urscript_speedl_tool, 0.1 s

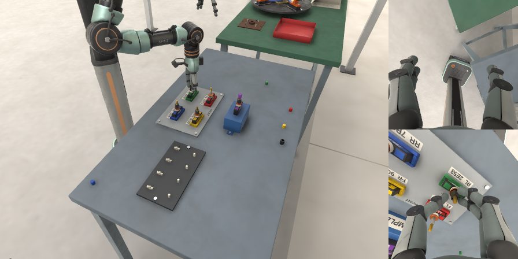R -11 626 905, 0 100 0, -24 0 97, 16, tips 0 -17 145, 12 16 147, -12 16 146. L 75 518 1520, 0 100 0, 62 0 -79, 126, tips 0 75 145, 12 -74 147, -12 -74 147. Base. Camera 1512, 0 70 71, 100 0 0

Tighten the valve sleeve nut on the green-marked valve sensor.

speedl(in_tool([-0.003, 0.000, 0.008, -0.01, 0.00, -2.12]), a=5) # right
rq_move(222) # right
set_thumb([0.000, 0.000, 0.000]) # right
set_index([0.000, 0.000, 0.000]) # right
set_middle([0.000, 0.000, 0.000]) # right
speedl(in_tool([0.000, 0.000, 0.000, 0.00, 0.00, 0.00]), a=5) # left
rq_move(0) # left
set_thumb([0.000, 0.000, 0.000]) # left
set_index([0.000, 0.000, 0.000]) # left
set_middle([0.000, 0.000, 0.000]) # left
set_base([0.000, 0.000, 0.00])
